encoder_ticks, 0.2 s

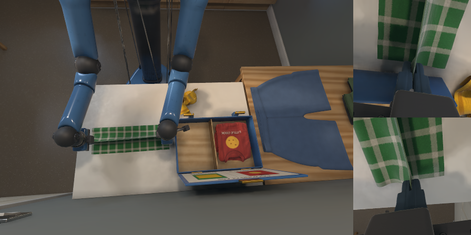R joints 7 27 74 -1 -107 -97, 570 -279 63, -11 0 -99, 99 0 -11, 2. L joints -14 28 74 2 -107 -75, 559 87 64, -11 0 -99, -99 -1 11, 6. Torso joints 681. Base. Camera 751 64 947, -31 9 -95, 6 100 7
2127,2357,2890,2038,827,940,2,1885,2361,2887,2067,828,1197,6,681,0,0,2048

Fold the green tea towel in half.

2124,2404,2788,2036,846,943,0,1891,2406,2789,2074,847,1191,3,681,0,0,2048
